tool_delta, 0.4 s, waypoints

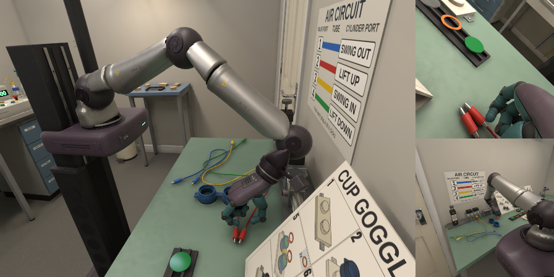R 63 433 399, 1 100 -6, -100 0 -5, 14, tips 17 27 107, 17 68 108, 7 43 74, -10 40 66, -21 39 60. Base. Camera 454, -3 43 90, 100 7 0

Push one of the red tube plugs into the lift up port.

R475481516500500491499t500499501i499500499m500500500r500500500l501500499 B500500500
